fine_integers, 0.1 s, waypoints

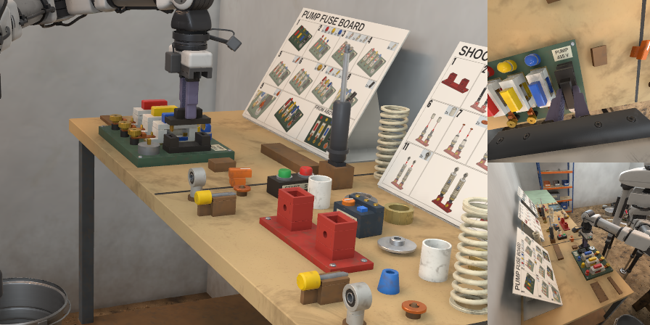R 561 -246 866, 0 0 -100, -57 -82 0, 17. Base. Camera -728 -1085 1208, 84 46 -28, 50 -87 6
56129,-24568,86607,29978,-9393,-10,1720,0,0,0

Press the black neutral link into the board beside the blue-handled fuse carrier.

56162,-24677,85720,30004,-9333,55,35,11,-35,-5
